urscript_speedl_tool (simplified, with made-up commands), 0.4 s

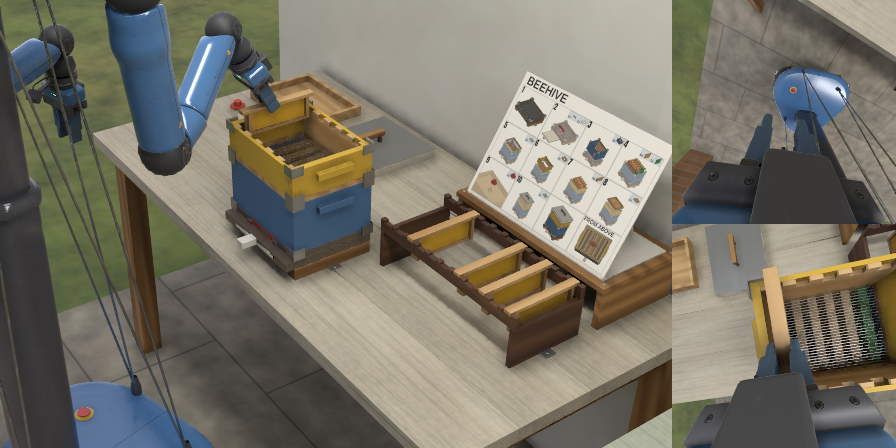R -138 1063 2129, 39 88 26, 56 0 -83, 19. L -590 1143 2128, 0 100 1, 76 1 -65, 32. Base. Camera 1381, 0 54 84, 100 -1 0

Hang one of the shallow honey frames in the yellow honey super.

right: speedl(in_tool([-0.050, 0.003, 0.094, 0.00, 0.00, 0.00]), a=5)
right: rq_move(255)
left: speedl(in_tool([0.000, 0.000, 0.000, 0.00, 0.00, 0.00]), a=5)
left: rq_move(169)
set_base([0.000, 0.000, 0.000])
